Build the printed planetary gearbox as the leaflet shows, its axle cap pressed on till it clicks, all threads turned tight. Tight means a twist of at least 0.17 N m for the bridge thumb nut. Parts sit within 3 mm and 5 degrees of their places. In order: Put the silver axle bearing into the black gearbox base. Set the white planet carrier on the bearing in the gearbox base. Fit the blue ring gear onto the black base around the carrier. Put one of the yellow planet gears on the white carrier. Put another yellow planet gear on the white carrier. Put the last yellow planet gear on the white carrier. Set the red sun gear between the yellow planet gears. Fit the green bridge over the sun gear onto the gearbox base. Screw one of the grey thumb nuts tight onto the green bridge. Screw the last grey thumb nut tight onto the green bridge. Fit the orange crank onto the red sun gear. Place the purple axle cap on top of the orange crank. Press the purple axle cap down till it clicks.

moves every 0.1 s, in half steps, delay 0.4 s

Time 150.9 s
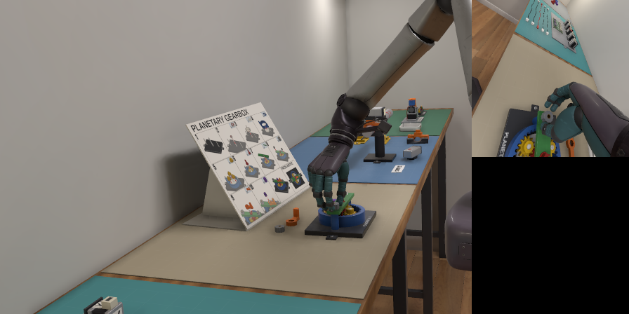C512 R548600579499600500447500415028t515525624i524568625m506568626r490540566l478539560e613490564

R497498501
hold
R500500500500496500500
R500500500
Ri500499500m500498500
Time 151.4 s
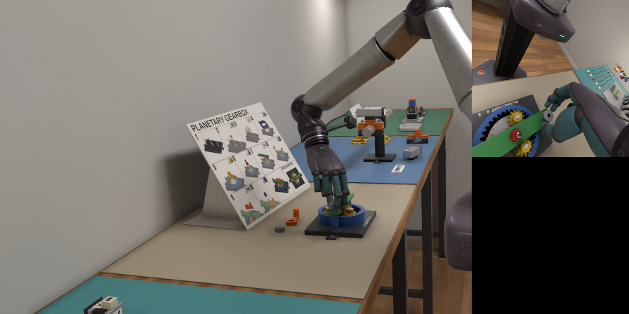C512 R548600579500600500531500405028t515525624i524568625m506568626r490540566l478539560e601499571

Rt500504500i500495500m500494500
hold
Rt500504500i500495500m500494500
Rt500504500i500495500m500494499
Rt500499500i499495500m500499499
Rt500503499i499499499m500498498
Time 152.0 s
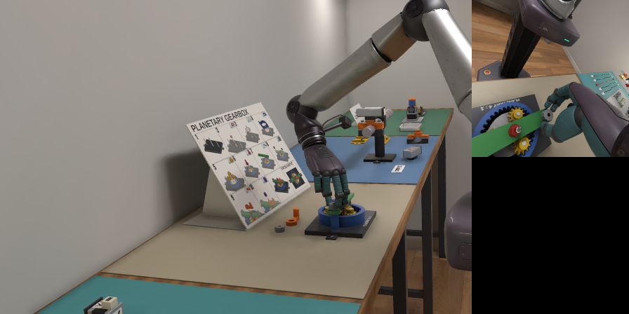C512 R548600579500600500532500405023t515527624i524565625m506565626r490540566l478539560e600499571

Rt501508498i499498499m500496498r500500498l501501498
Rt501512497i499496498m500493498r500500497
R501498498500530500500t501507499i499496499m500495499l501501497
R501498498500576500500r500500497e534476487
R503498499499620502500t501506498r500500497l500500498
R503498499499644502500l500500498
R502498501499654502500t500507498r500500497l500500498
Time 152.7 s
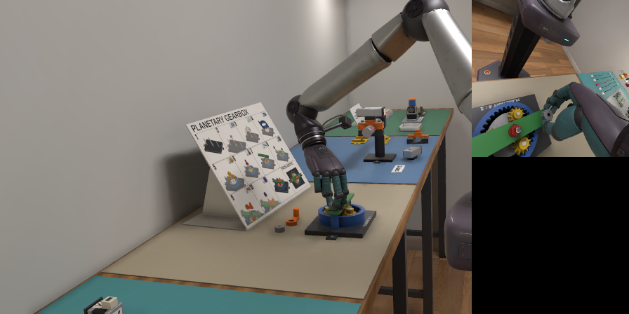C512 R548600579500600500532500405017t515530624i524562625m506562626r490540564l479540558e601499571

R500498500500656500500t501509498l500501498
R500498500500658500500t501510498m500495498r500501497l500501498
R500498500499656502500t501509498m500496498l500501498
R500498500499656502500t501508498r500501498l500501498
R500498500501656503500t501509498m499497499l500501498
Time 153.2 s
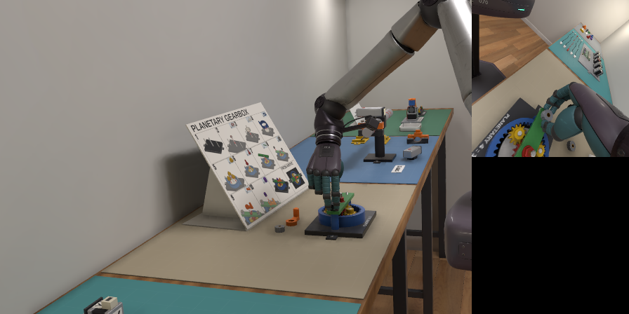C512 R548600579500600500451500413018t515529624i524562625m506561626r490540560l479540555e613490564

R500498500500656500500t501511497r500501499
R503500497501652498500t501513497
R505500498499652497500m500498499r500501499e514498493
R503500497501652498500
R501498498500654500500i500497499
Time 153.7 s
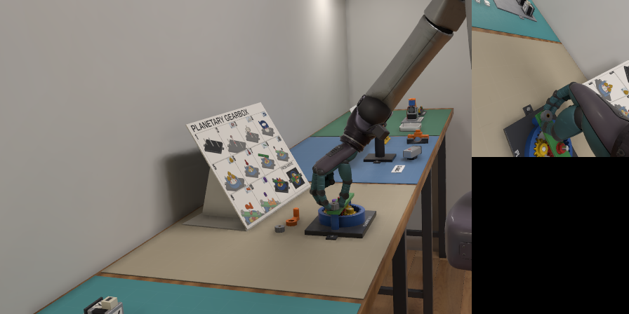C512 R548600579499600500400499503018t515527625i523561625m506560625r490542557l478542551e621479548

R498498499502654501500i500495499m500496499e418520535
R498498499502654501500
R499500497501654498500i499496499
R499500497499656497500
R499500497499656497500
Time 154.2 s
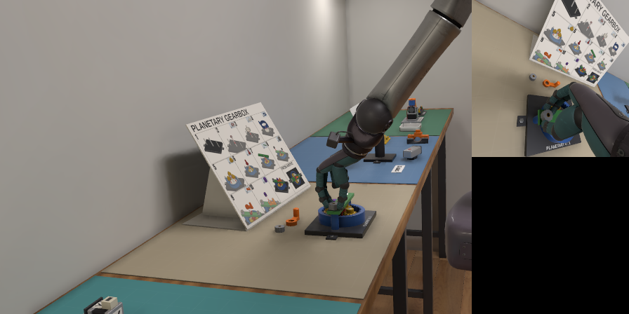C512 R548600579499600499455501589017t514529624i524562625m506561625r490543556l478542551e617479549

R499500497499656497500e417562552
R498500499498656499500e434566558
R498500499498656499500
R498500499498656499500e471560555
R498500499498656499500
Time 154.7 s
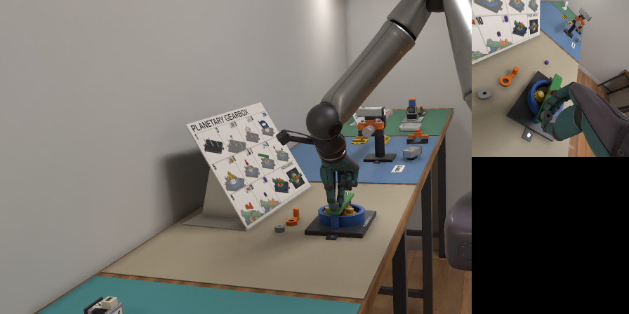C512 R548600579499600500558501581017t514529624i524561625m506560625r490543556l478542551e598488558

R498500499498656499500
R499500502500630500500
R499500502500584500500
hold
R500500500499512502500t503512496
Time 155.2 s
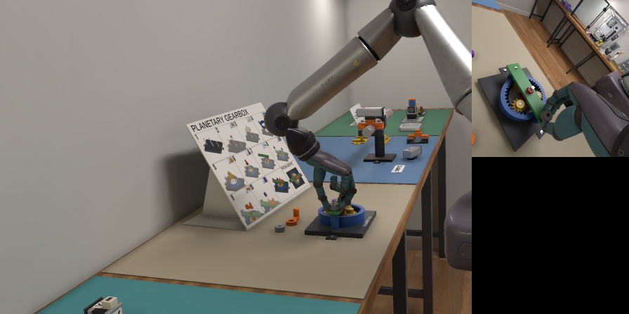C512 R548600579500600500599500486017t514529624i524561625m506561626r490543556l478542551e592499568

Rt503508498i500497499m500498499
hold
Rt502506499i499498499
Rt500502500i499499500m500499500
Rt500499500i500501500m500501500
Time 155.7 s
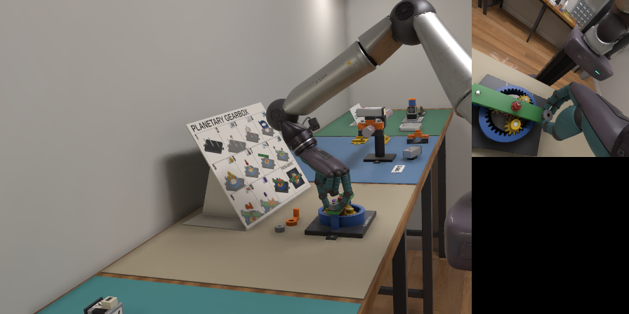C512 R548600579500600500582500442017t514530624i524562625m506561626r490543556l478542551e594501570

Rt500497500i500503500m500503500
Rt500495500i500505500m500505500
hold
Rt500499500i500503500m500504500r500499502l500499501
Rr500497503l500500503
R503498499500492500500t501501500r500498506l500499503
R503498499500452500500r500499504l501498506
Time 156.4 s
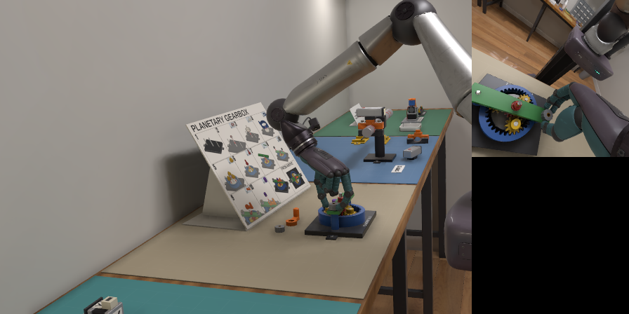C512 R548600579500600500582500443026t514525624i524566626m506566626r490543556l478542551e594501570

R503500499502404501500r500500503
R501500498502368501500r500500502l500500503
R499498497502350501500r500500502l500500502
R501496498501346498500r500500502
R501496498501344498500r500500502
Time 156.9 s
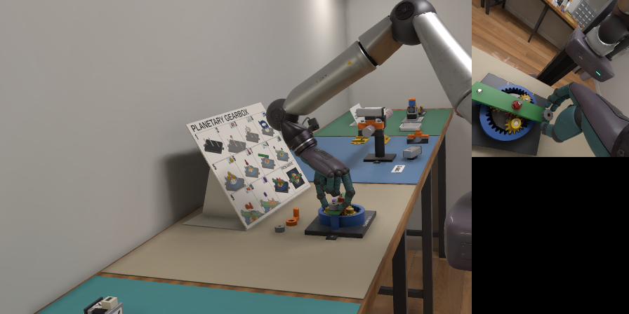C512 R548600579500600500588500453028t515525624i524568626m506569626r490540562l478540556e593500569

R499498502503344499500i500496499r500500502
R494498504502342501500i501493499
R489498506503340503500i502490498e583446458
R481496507502340505500i504487498e597450456
R474496508501338507500i507486498
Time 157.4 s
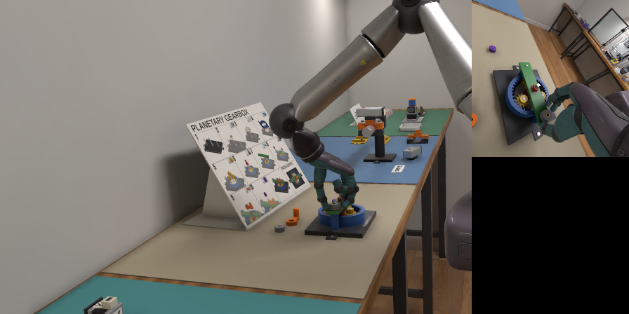C512 R549600579500600499586500551032t515525624i522575626m506569626r490540565l478539559e596492562

R464496506499334506500i509487498m501500500
R453496501499330506500i511490498m501500500
R493504497500340500500i503501501e593484470
R507498494501358503500i500506502m501501500
R508498497500376504500
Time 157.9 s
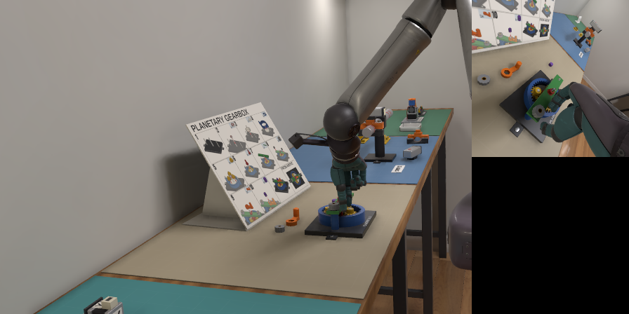C512 R552600580500600500499500600027t515525624i519567625m505568625r490540566l478539559e614482553

R502496501500388504500
R499494502498380504500
R501494503499366502500e469514530
R506498501500354500500
R508500501501348498500
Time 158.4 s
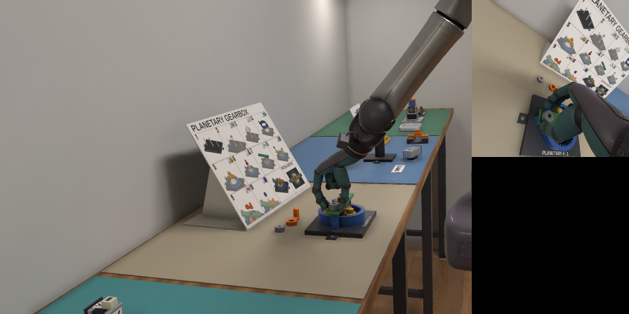C512 R548600579501600500414500551028t515525624i524567626m506569625r490540566l478539559e623479547

R508502501499346497500
R505500502499344497500
R504500502499344497500
R502500501500344500500
R500500500500346500500
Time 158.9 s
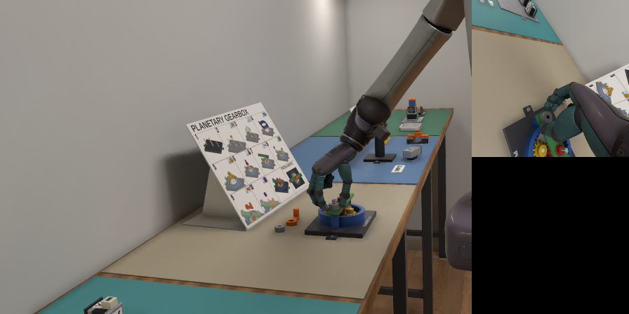C512 R548600579499600501409500458029t515525625i524568626m507569625r490540566l478539559e617484557

R500500500500350500500
R498498499499388497500
hold
hold
R498498499500494500500
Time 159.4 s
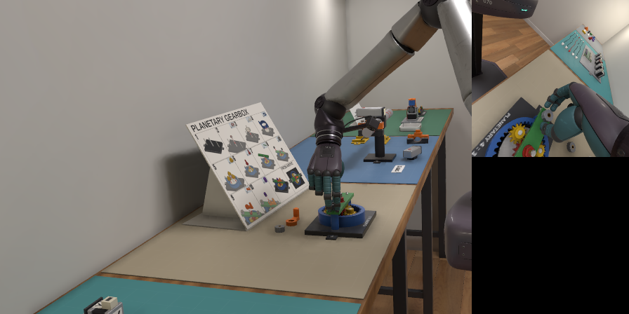C512 R549600579499600501494501400028t515525624i524568626m507569625r490540566l478539559e605497570

hold
hold
Rt500506500i500494500m500495500
hold
Rt500505500i500494500m500495500
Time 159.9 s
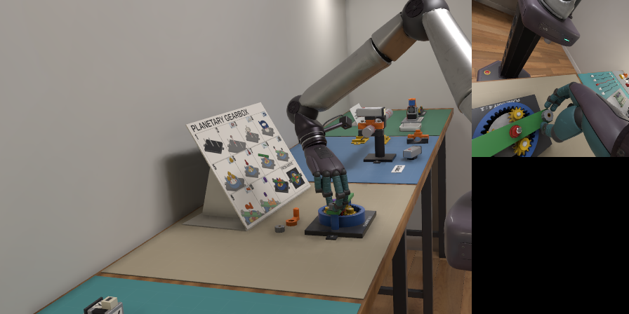C512 R548600579500600500532500405028t515525624i524568626m507569625r490540566l478539559e600499571

Ri500499500m500495500
Rt500499500m500494500
Rt500505499i499496499m500498499
Rt501510497i499493498m499497498r500501498l501500498
Rr500500497
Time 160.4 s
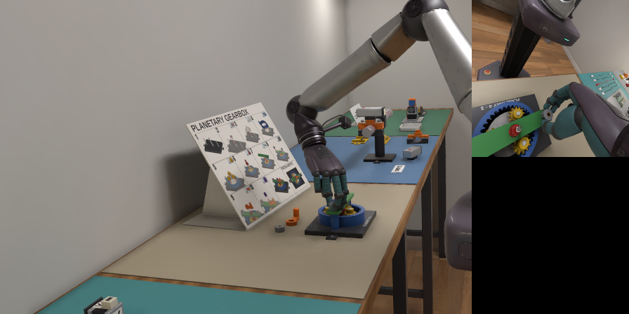C512 R548600579500600500532500405019t515529625i524563626m507563626r490540566l478539559e600499571

R503500499500522500500l501500497
R501498498500566500500t500508498r500500497
R501498498500612500500r500500497l500500498
R501498498499640502500t501508498r500500497l500500498
R501498498499652502500
R501498498499656502500t502509498r500500497l500501498
R501498498499656502500l500501498e553434421
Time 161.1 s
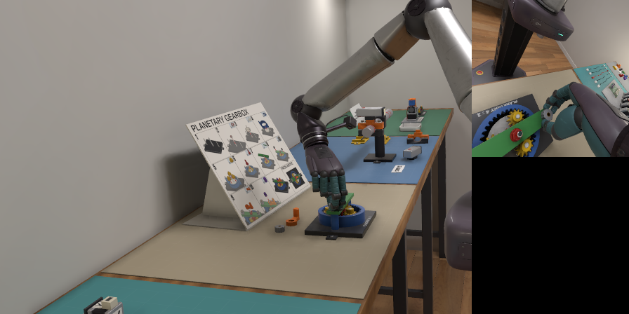C512 R548600579500600500506500400017t514530624i525562626m506563625r490540561l479540556e604497570

R501498498499656502500t502511497r499501498l500501498
R501498498499656502500t502513497m500497499l500501498
R498498499500656500500i498495498r500501499
R498498499500656500500r500501499l500501499
R501500498501654498500
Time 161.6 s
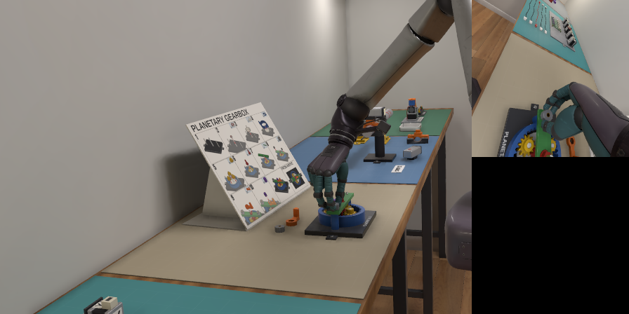C512 R548600579500600500415500447017t514529624i524561625m506562625r490540558l479541552e617485558

R503500497501652498500t503514496i499496499m500499499r500501499e525498494
R503500499500652500500r500502499
R501498498500652500500
R498498499502654501500
R498498499503654499500
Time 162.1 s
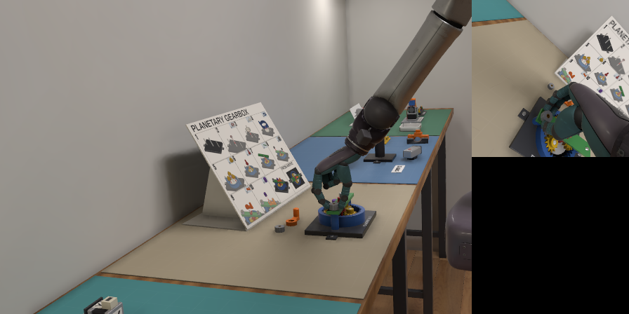C512 R548600579500600499414500550017t514529625i523561625m506561625r490542556l478542551e622478546

R498500499501656498500e396540554
R498500499501656498500
R498500499499656497500
R496500498499654497500
R496500498498654499500e430562552
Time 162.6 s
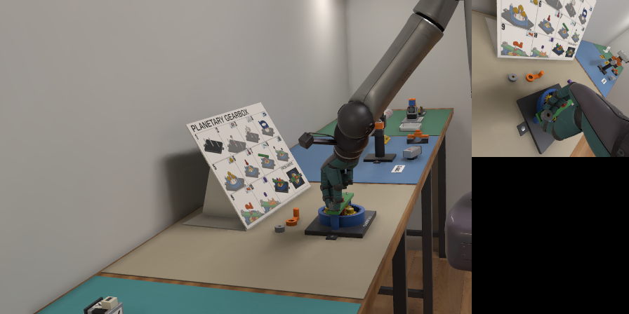C512 R548600579499600500503500600017t514529624i523561625m506561624r490543556l478542551e609482552

R498500499498656499500e450566556
R498500499498656499500
R498500499498656499500
R498500499498656499500
R499500502500638500500
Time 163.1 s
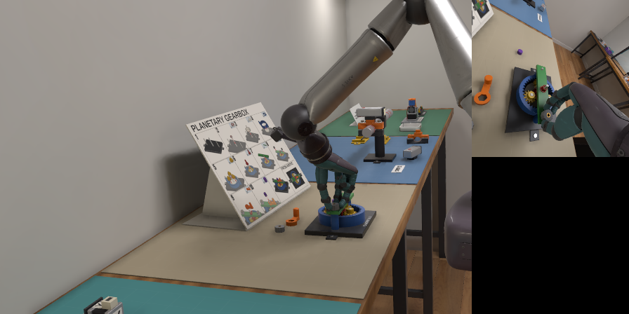C512 R548600579499600500590501544017t514530624i523562625m506562625r490543556l478542551e594493562

R499500502500594500500
hold
R499500502499516502500
hold
hold
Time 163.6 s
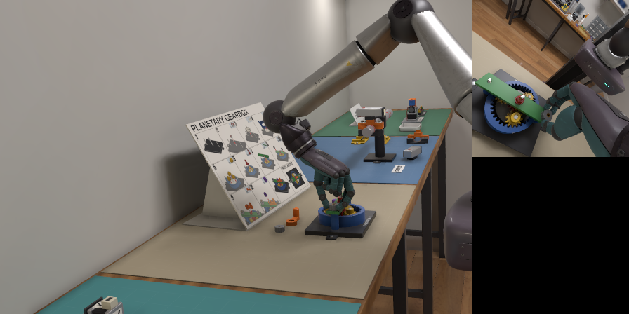C512 R548600579500600500586500449017t515529624i523561625m506561624r490543556l478542551e593500569

Rt502511497
Rt501505499i500498500m500499500
Rt500499500i500501500m500501500
Rt500497500i500503500m500503500
Rt500496500i500505500m500505500
hold
Ri500504500m500503500r500499502l500499501
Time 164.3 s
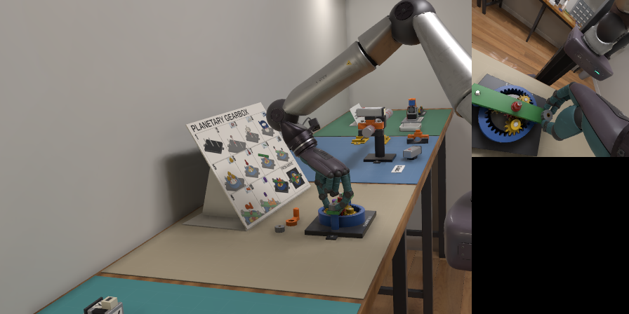C512 R548600579500600500582500443018t514528625i524562626m506562625r490543556l478542551e593501570

Rt501500500r500498506l501498505
R501498498500498500500r500499504l500499504
R501498498500462500500m500501501r500497504l501498504
R501500498502418501500r500498504l501498503
R501500498502376501500l501499503
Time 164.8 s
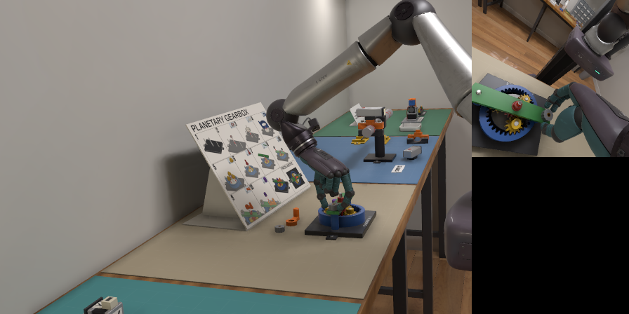C512 R548600579500600500582500443028t514525624i524568626m506567625r490542558l478541553e593501570

R501498498502358501500
R501498498501352498500r500500502l500500501
R501498498501350498500l500500501
R500498500502350501500r500501501l500500501e542454466
R497498503502348501500i501494499
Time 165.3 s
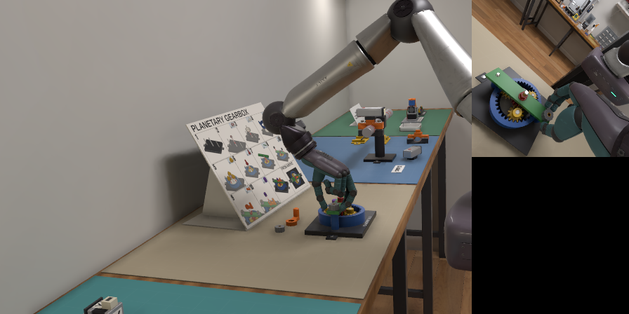C512 R548600579499600500600501494028t515525624i524568626m506568626r490539564l479539558e592498567

R493498506501348503500i503490498
R486498507503346503500i505488498
R476496509502344505500i507487498
R467496509501340507500i508487498e602460454
R458496505499338506500i510489498m501501500e604470459
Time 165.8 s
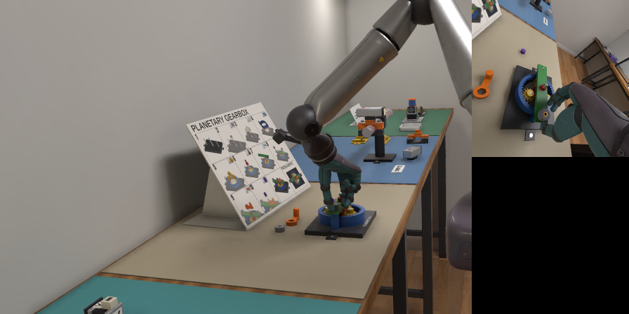C512 R551600578502600499557500582032t515525624i518576626m506568626r490540565l479539559e600489560

R462500501500338504500i508496500e599482470
R501502494499352502500i501503501e585486473
R509498495499366502500i499506502
R505498498498374504500m501501500
R501496503500370504500
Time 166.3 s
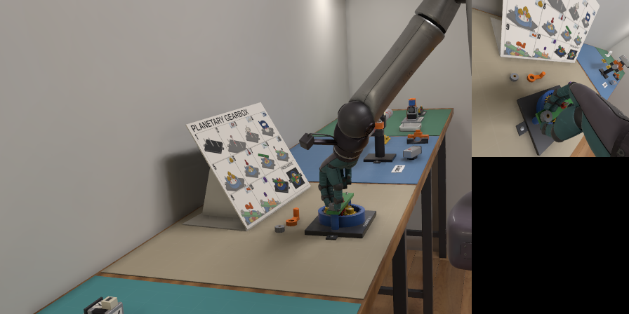C512 R547600580501600500456500590025t515524625i525562624m506567625r490540566l479539559e618481552

R499496502498360504500i499501500e471510520
R504496500500354500500
R508500501499350497500i500501500
R509500504499350497500t498503499
R507502503498350499500
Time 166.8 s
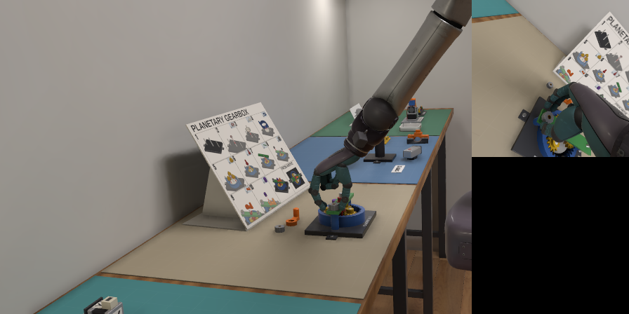C512 R547600579499600501402499517029t516524625i524567626m507568625r490540566l479539559e620479547

R505502502498352499500
R502500501500352500500
R499498502500350500500t500499500
R499498502501364498500
R499498502501406498500
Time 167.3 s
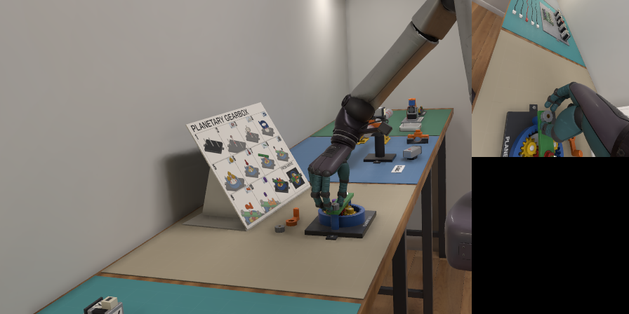C512 R548600579499600500436500423027t515526624i524568626m507569625r490540566l479539559e615489563

hold
R498500499500482500500
Rr500500501
hold
Rt500501500i500497500m500498500
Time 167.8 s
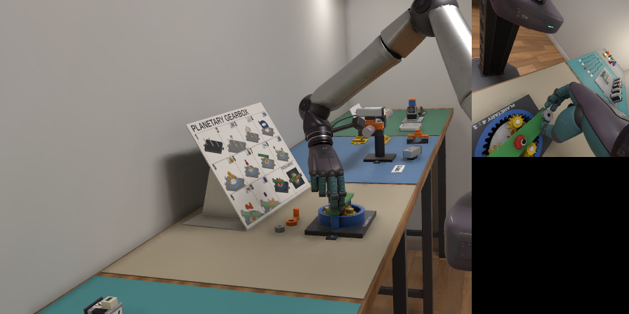C512 R548600579500600500511500401028t515525624i524568626m507569625r490540566l479539559e604498571

R501498498t500504500i500494500m500495500
hold
Rt500504500i500499499m500495500
Rt500503500i500500499m500495500
Rt500498500m500495500
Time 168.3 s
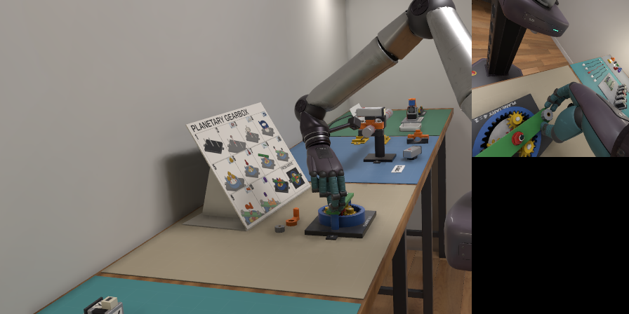C512 R548600579500600500514500401025t515526624i524566626m507566625r490540566l479539559e603498571

Rt500502500i499498500m500499500
Rt501506498i499496499m499498498r500500497l500501498
R502500501500502500500t500505499
R501500498500534500500t500505499r500500497l501500497
R501498498500580500500t500505499m500497499r500500497l501500498
R501498498500620500500t501506499i500496500l501500498
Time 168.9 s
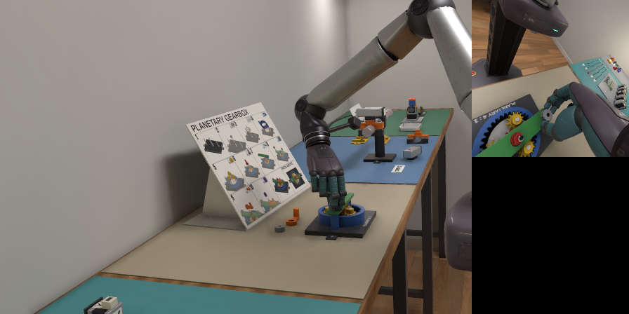C512 R548600579500600500514500401019t515529624i523564625m506562626r491540566l479539559e603498571

R501498498498642499500r500500497l500500498
R501498498497650501500t502507498m500497499r499500497l500500498e559438437
R501498498499652502500t502508498i499497499l500500498
R501498498500652500500t502510498i499497499m500497499r500501497l500501498
R501498498500650500500t502511497r500501498l500501498
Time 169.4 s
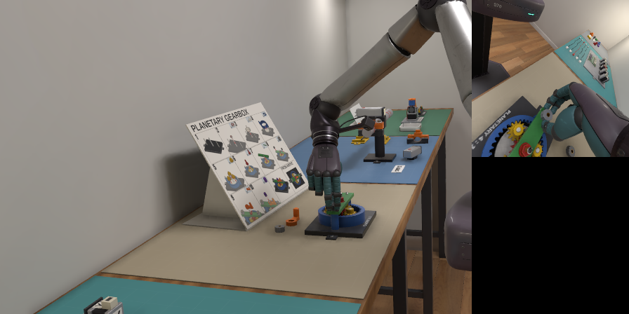C512 R548600579500600500462500408018t514529624i524562625m506561625r491540561l479540555e611493567

R501498498500650500500t502512497i499496499r500501498
R501498498502650501500r500501499l500501499
R502498496502650501500t503512497l500501499
R502500496501648498500i500498499r500501499
R503498497499646497500r499501499
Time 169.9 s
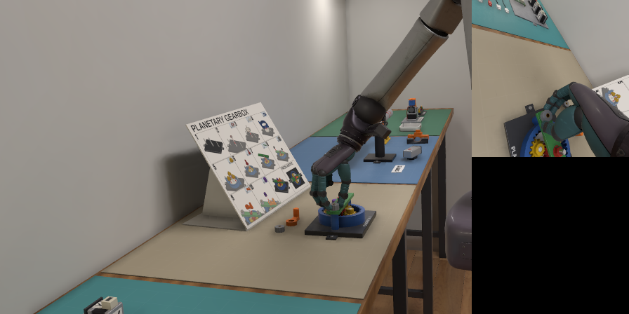C512 R548600580500600499401500487018t514528624i523561625m506560625r490541557l479541552e619481552

R502498496501646498500t504513497r499501499
R500498496501648498500i499496499r500501499e428514527
R497498497503650499500
R497498497501650498500r500501500
R497498497501650498500
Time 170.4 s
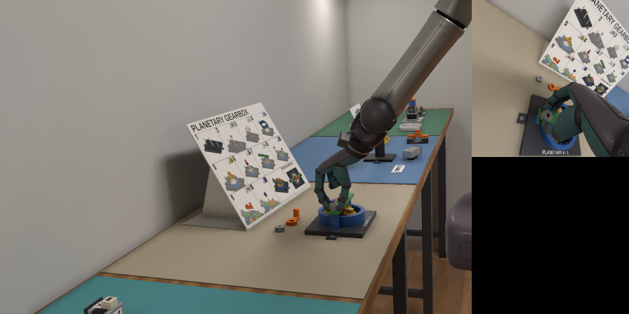C512 R548600580500600499438501579017t514529624i524562625m506561625r490542556l478542551e621479548

R497498497501636498500e410548547
R497498497501612498500
R497498497501578498500
hold
R498498499500518500500
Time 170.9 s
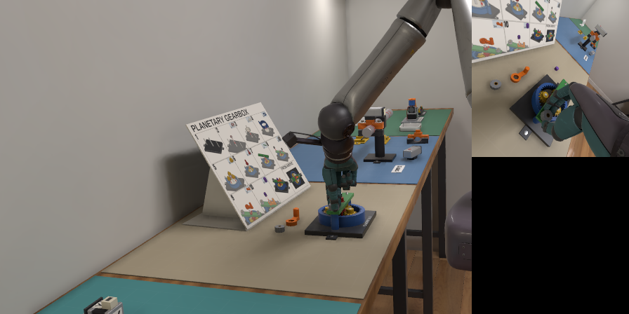C512 R548600579499600500536501593017t514529624i523562625m506561625r490543556l478542551e603485556

R498498499
hold
Rt505510497i499494498
Rt504507498i499496499m500497499
Rt501502500i500499500m500499500
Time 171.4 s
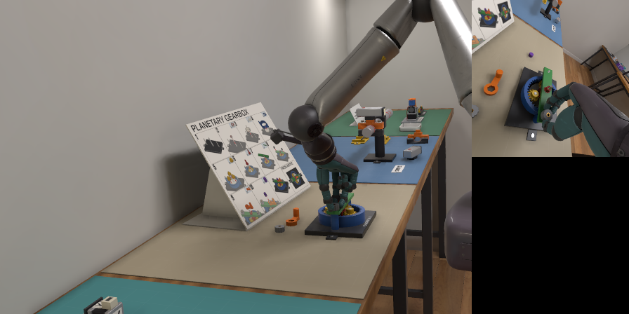C512 R548600579500600500566500575017t513530624i524562625m506562625r490543556l478542551e597489559

Rt500499500i500501500m500501500
Rt500497500i500503500m500503500
Rt500496500i500504500m500504500
hold
Ri500503500m500503500
Rt501499500r500500503l500499501
R503500499500490500500t502500500r500499504l501498505
R502500501500448500500r500496505l500499504
R502498501500402500500r500498506l500499503
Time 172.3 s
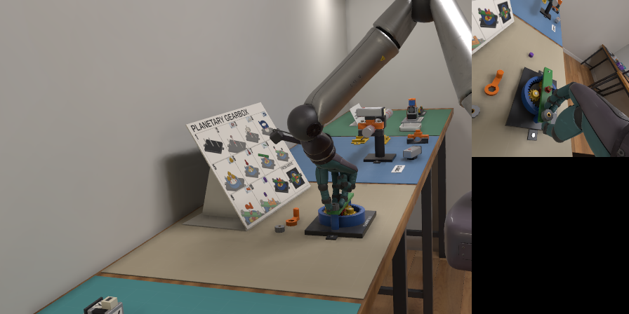C512 R548600579500600500566500575027t513526624i524567626m506567626r490543556l478542551e597489559

R503498499500366500500r500500504l501498503
R503498497500352500500r500501503l501499503e598454454
R502498496500346500500r500500502
R502500496500344500500
R504500495500344500500l500500501
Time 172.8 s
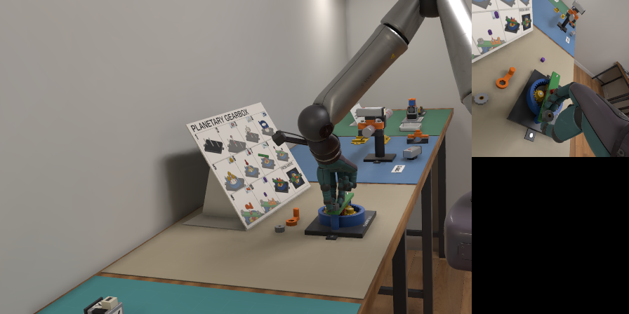C512 R548600580500600500530500595028t514526624i524568625m506568625r490541564l478539556e604485556

R507500494501354503500l500500501
R506498496501396503500l500500501e541494488
hold
hold
Rr500500501
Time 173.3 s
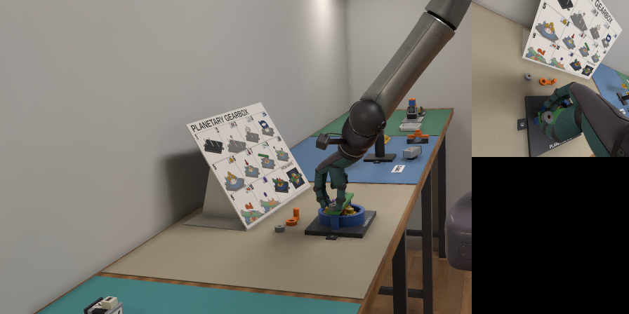C512 R548600579501600500432501573028t515525624i524568625m506568625r490541565l479539559e622479548

hold
Ri500499500m500499500
Rt500504500i500495500m500495500
hold
Rt500504500i500495500m500495500
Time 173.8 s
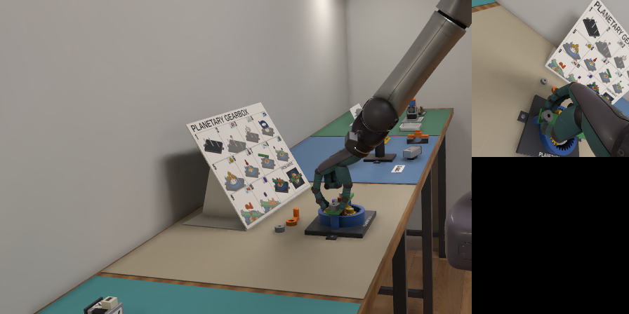C512 R548600579500600500416500554028t515525624i524568625m506568625r490540566l478539559e624479548

Rt500499500i500495500m500495500
Ri500495500m500495500
Rm500500499
Rt501512497i499495498m500495497r500500498l500500499
Rt502523493i498491496m499490495r500500497l501501498
Rt502525492i498489495m499488495l501501497
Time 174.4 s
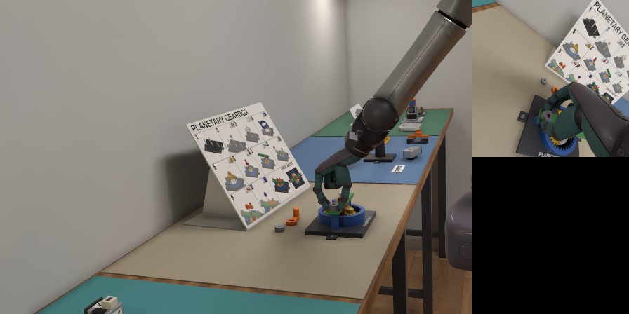C512 R548600579500600500416500554020t515527624i524562626m506562626r490540566l478539559e624479548

R503498499t502519494i498491496m500491496r500500497
R503498499500514500500m500491496r500500497l501500498
R503498499500536500500r500500497l500500498e502504505
R503498499500558500500r500500497l500500498
R504498502500570500500
